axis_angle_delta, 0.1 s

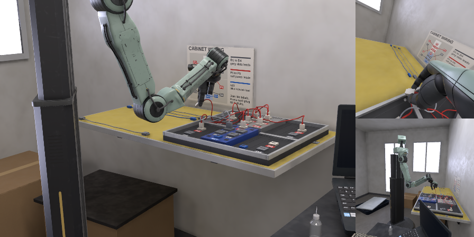R 445 342 140, -16 18 -97, 18 97 15, 4, tips 20 39 149, 21 71 150, 9 54 76, -14 51 68. Base. Camera 61 -1481 531, 15 96 -24, 99 -16 -2

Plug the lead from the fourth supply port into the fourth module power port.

position: 2.5 -4.2 0.9; rotation: 0.03 -0.79 0.61 9.0; gripper: 0.0; thumb: 0.2 1.9 -0.6; index: 0.3 -1.9 -0.7; middle: 0.0 0.0 0.0; ring: 0.0 0.0 0.0
base: 0.0 0.0 0.0
